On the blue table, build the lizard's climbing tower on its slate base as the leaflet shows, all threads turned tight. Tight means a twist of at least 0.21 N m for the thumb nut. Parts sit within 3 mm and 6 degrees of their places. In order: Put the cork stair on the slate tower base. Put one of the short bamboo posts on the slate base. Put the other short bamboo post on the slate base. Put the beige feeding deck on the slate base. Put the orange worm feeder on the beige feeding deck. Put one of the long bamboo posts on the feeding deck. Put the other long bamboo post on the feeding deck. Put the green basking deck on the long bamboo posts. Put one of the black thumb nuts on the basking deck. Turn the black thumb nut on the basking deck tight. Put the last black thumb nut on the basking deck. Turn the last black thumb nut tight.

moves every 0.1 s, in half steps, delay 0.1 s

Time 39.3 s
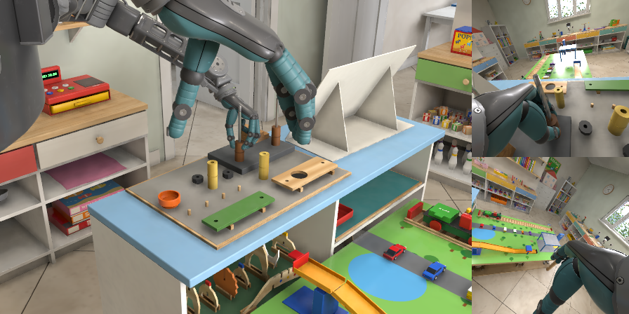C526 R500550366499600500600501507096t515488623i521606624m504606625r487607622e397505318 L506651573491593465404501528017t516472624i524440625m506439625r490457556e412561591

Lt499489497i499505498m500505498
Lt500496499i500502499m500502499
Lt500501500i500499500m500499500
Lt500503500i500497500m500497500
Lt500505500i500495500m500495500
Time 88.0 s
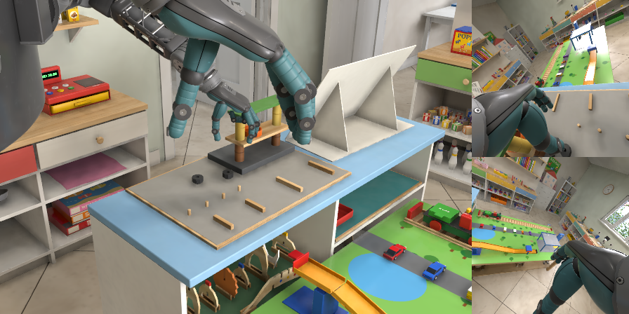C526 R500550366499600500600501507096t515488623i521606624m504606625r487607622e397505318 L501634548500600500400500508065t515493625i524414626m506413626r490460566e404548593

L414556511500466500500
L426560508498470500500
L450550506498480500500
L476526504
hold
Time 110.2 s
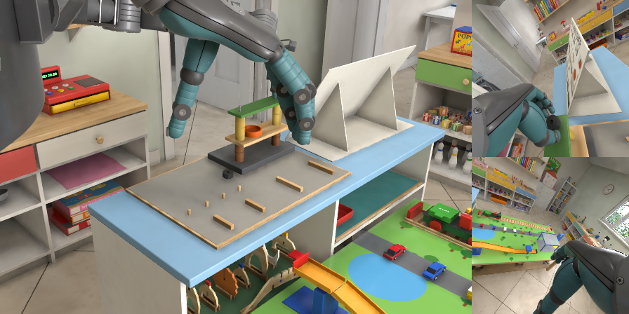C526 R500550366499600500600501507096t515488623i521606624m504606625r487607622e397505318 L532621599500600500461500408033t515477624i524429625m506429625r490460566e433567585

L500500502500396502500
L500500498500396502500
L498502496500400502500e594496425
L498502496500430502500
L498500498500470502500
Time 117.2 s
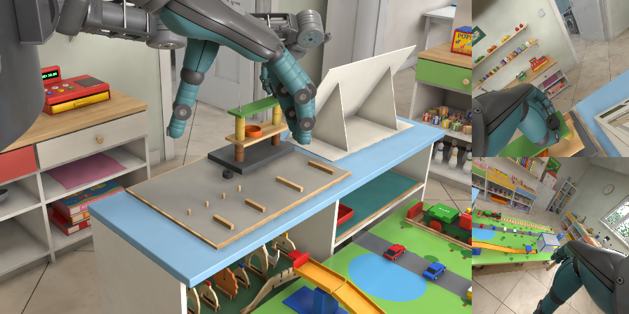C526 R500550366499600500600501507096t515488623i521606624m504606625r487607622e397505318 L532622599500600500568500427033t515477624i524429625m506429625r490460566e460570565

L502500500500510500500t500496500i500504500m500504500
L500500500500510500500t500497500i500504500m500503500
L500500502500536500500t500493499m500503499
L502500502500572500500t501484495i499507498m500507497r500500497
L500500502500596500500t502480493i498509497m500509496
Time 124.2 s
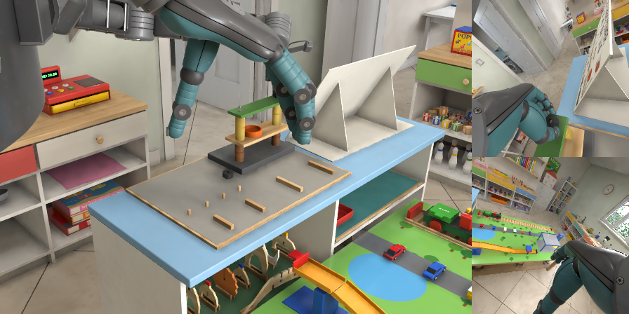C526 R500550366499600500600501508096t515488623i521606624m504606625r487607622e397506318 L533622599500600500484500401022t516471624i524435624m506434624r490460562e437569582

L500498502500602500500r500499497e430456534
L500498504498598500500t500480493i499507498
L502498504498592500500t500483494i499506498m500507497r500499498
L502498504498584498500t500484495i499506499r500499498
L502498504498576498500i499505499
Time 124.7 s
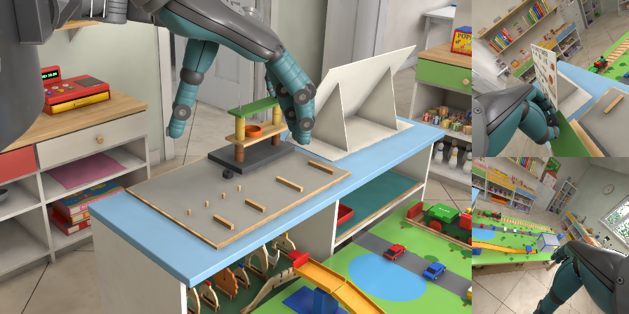C526 R500550366499600500600501507096t515488623i521606624m504606625r487607622e397506318 L532622599499600500413499451022t516471624i524435624m506434624r490459558e421560590

L502498504498572498500m500506498r500499499
L504498502500572498500r500499499
L504498502500572500500t499484495
L504498502498572500500
L504498502498578500500
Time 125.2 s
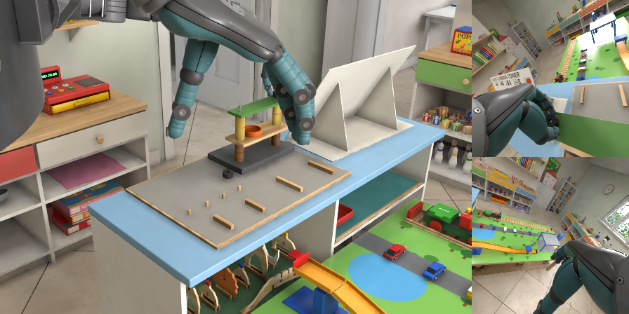C526 R500550366499600500600501507096t515488623i521606624m504606625r487607622e397505318 L532622599499600501401499515022t516471624i524435625m506434624r490457556e421561590

L504498502498586500500
L504500502500584500500
L504500500500574500500
L504500500500568502500
L504500498498552502500
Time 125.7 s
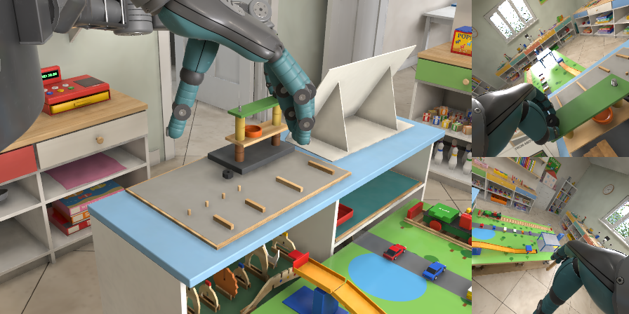C526 R500550366499600500600501507096t515488623i521606624m504606625r487607622e397505318 L532622599500600501435500576022t516471624i524434625m506434624r490457556e439567582

Lt499481494i499509497m500509497
L502498498500508500500
hold
hold
hold
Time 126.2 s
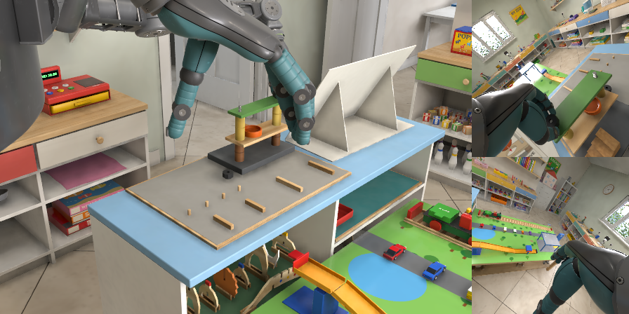C526 R500550366499600500600501507096t515488623i521606624m504606625r487607622e397505318 L532622599500600500455500589022t516471624i524435624m506435624r490457556e451565575

L502498498500496500500t499490498i499504500m500504499
L502498498500492500500t501500500i499500500m500501500
L502500498500490500500t500502500i500498500m500498500
L502500500500484500500t500503500i500496500m500496500
L502500502500462500500e442504534
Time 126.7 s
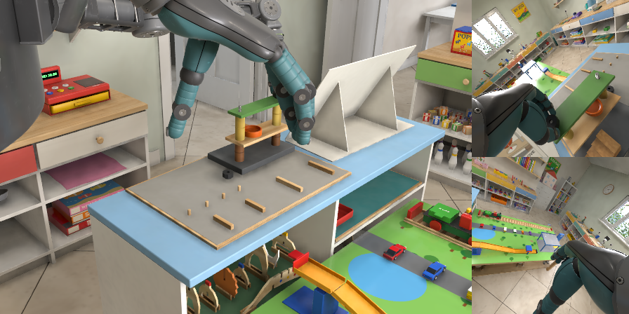C526 R500550366499600500600501507096t515488623i521606624m504606625r487607622e397505318 L532622599500600500452500588024t516473624i524435625m506434625r490457556e448565577

L500500500500438500500i500499500
L498500500500422500500
L500500498500416498500t500501500i500499500m500499500r500501503
L500500498500416498500r500501505
L500500500500422496500t500502500i500498500m500499500r500501505
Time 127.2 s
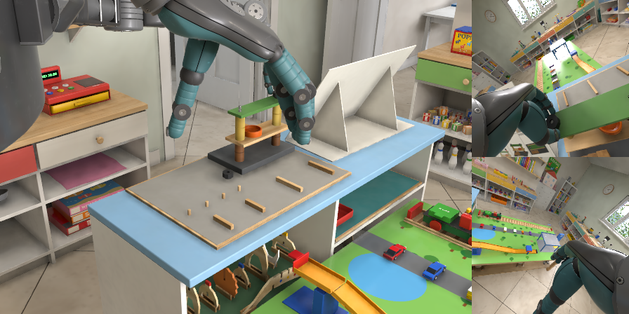C526 R500550366499600500600501508096t515488623i521606624m504606625r487607622e397506318 L533622599499600501413499549030t516476624i524432625m507430625r490458556e429565587

L500498500500426496500r500501506
L500498500500428498500i500498500r500501505
L502500498500428498500r500501504
L502500498500428498500
L500500500500422500500
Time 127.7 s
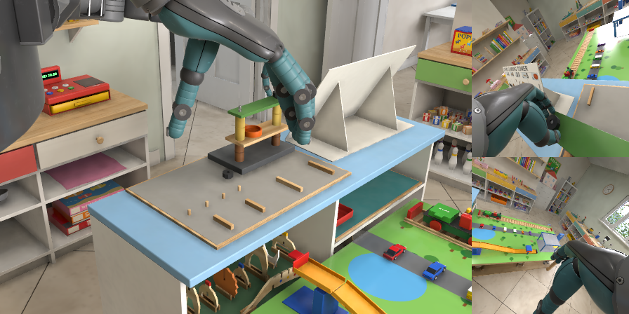C526 R500550366499600500600501507096t515488623i521606624m504606625r487607622e397506318 L532622599499600501401500490033t515477624i524429625m507429625r490459564e419559591

L500498502500414500500r500500501
L502498500500404498500
L502500500500400498500
L502500500500398500500
L500500500500396500500e584536457
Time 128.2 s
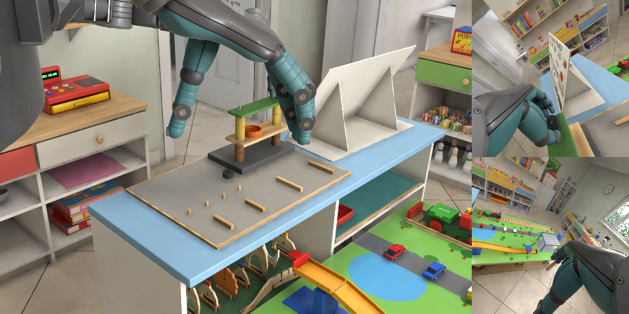C526 R500550366499600500600501507096t515488623i521606624m504606625r487607622e397506318 L533622599500600500443500418034t515478624i524429625m507429625r490460566e427565588

L500500500502396502500
L500500500502396502500
L500502498500396502500
L500502498500396502500e594500425
L498502496500410502500
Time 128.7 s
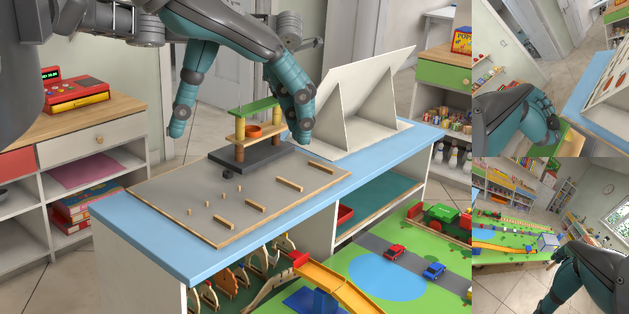C526 R500550366499600500600501507096t515488623i521606624m504606625r487607622e397505318 L533622600501600500532500405034t515478624i524429625m507429625r490460566e449572574

L498500496500446502500
hold
hold
hold
L502500500500504500500t500496500i500503500m500504500
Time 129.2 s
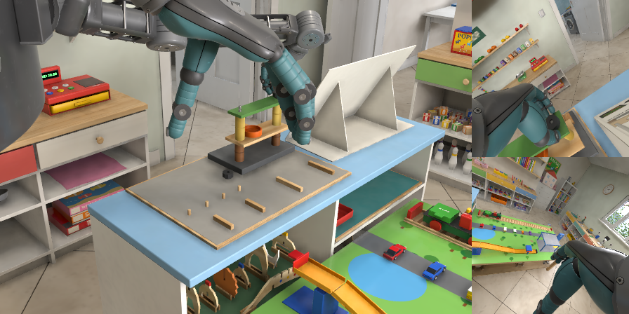C526 R500550366499600500600501507096t515488623i521606624m504606625r487607622e397505318 L532622599500600500568500427034t515478624i524429625m507429625r490460566e460571565

L500500500500508500500
L500500500500510500500t499496500m500504500
L500500500500516500500t499496500i500503500m500503500
L500500500500546500500
L500500502500580500500t500501500i500503501m500499500
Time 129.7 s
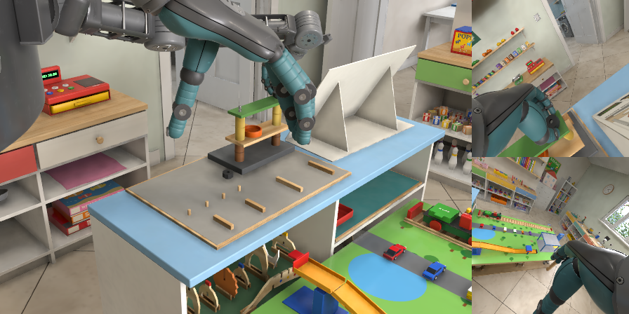C526 R500550366499600500600501507096t515488623i521606624m504606625r487607622e397506318 L533622599500600500562500422026t515473624i524432625m506433625r490460566e458571566

L498500502498598500500t500496499i499500500m500503499
L498500500498602500500t501483495i499505498m499508497r500500497e410482567
L500500500500604500500t502472490i498510496m499513495
L500500500500604500500t502474491r500500497
L500498502498602500500t501476492m500511496r500500497
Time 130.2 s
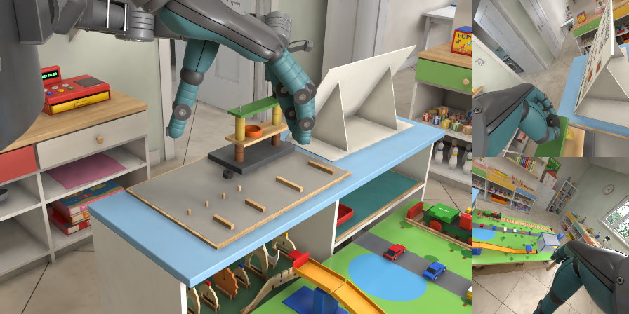C526 R500550366499600500600501508096t515488623i521606624m504606625r487607622e397505318 L533622599500600500484500401022t516471624i523434624m506435625r490460564e437569582

L500498502498602500500t500478493
L502498502498600500500t500479493i499509498m500510496r500500497
L502498502498596500500t499482494i499508498m501509497r500499497
L502498502498586498500t499484495i499507499m501508497
L502498502498576498500t498485496i499506499r500499497
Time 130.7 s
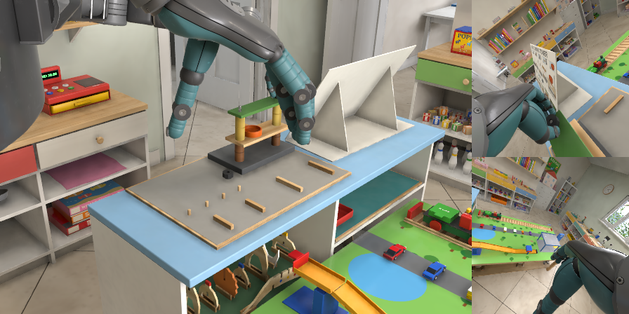C526 R500550366499600500600501507096t515488623i521606624m504606625r487607622e397505318 L532622599498600500412499452021t517471624i523434625m505435625r490459560e421561590

L502500502498570498500t498486496m500507498
L502500502500570500500t498487496i500505499r500499498e510504496
L502500502500572500500t499487496i500503499m500505498
L502500502500576500500t499488497r500499499
L502500502500582500500t499489497r500499499
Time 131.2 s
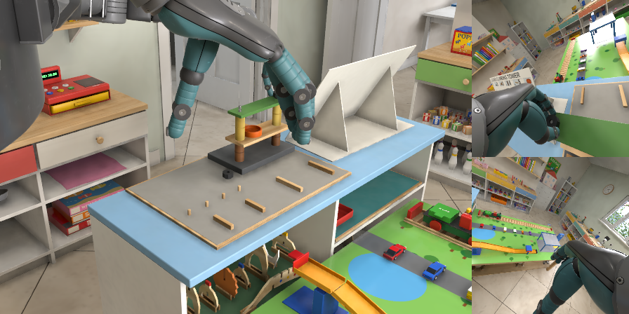C526 R500550366499600500600501507096t515488623i521606624m504606625r487607622e397505318 L532622599500600500401500516022t516472624i524435625m506435625r490458557e422561590

L502500502500588502500t499487496
L502500502500584502500i499504499m500506498
L502500500500574502500t498486496i499505499
L500500500500566502500t498484496i499506499m500507498
L500500498500546502500
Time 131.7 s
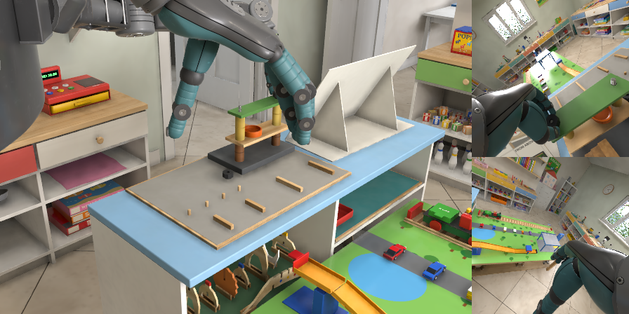C526 R500550366499600500600501507096t515488623i521606624m504606625r487607622e397505318 L532622599501600500437500578022t517471624i524434625m506435625r490457556e440567581

Li499507498
Lt497486496i499505499m500506498
Lt497488497i499504499m500505498
Lt498491497i499503499m500504498
L502500498500498502500t499496499i500501499m500502499
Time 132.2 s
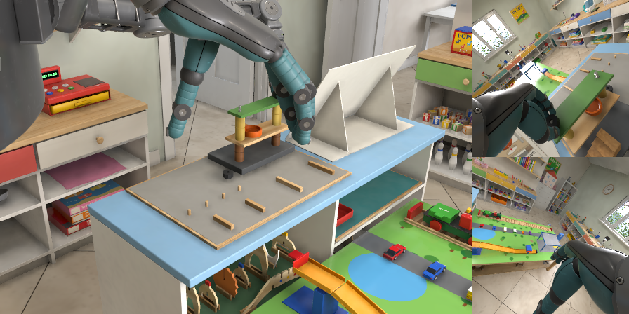C526 R500550366499600500600501507096t515488623i521606624m504606625r487607622e397505318 L532622599500600500454500589022t516471624i524434625m506435625r490457556e450565576

L502500498500494500500t501500500i500499500m500499500
L500500500500490500500t501502500i500497500m500497500
L500500500500488500500t500504500i500495501m500495501
L500502502500468500500i500496500m500496500e448504530
L500502502500440500500i500499500
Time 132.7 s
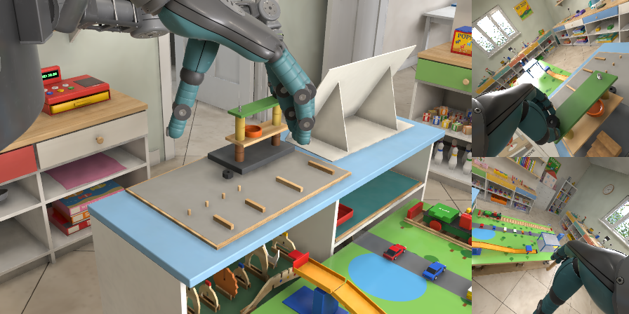C526 R500550366499600500600501507096t515488623i521606624m504606625r487607622e397505318 L533622599500600500448500586028t516475625i524432625m506432625r490457556e447566577

L496500502500422500500
L500498498500416498500t500501500i500500501r500502504
L500498498500416498500t499501500i500499500r500501505
L500500500500420498500i500499500m500499500r500501505
L500498500500426496500r500501506
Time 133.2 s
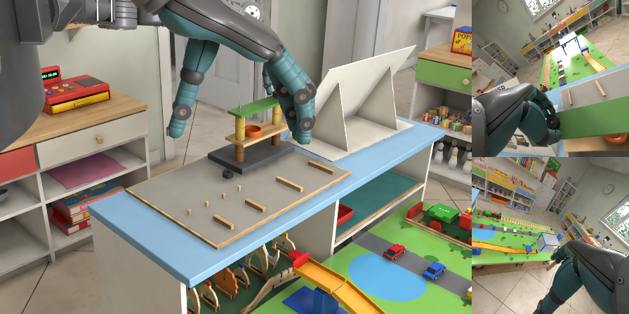C526 R500550366499600500600501508096t515488623i521606624m504606625r487607622e397506318 L533622599499600500410499543033t516477625i524430626m506429625r490458558e425564588

L500500498500428498500
L500500498500428498500r500501504
L502498500500428498500
L502498500500424498500e508514496
L502500500500414500500r500500501
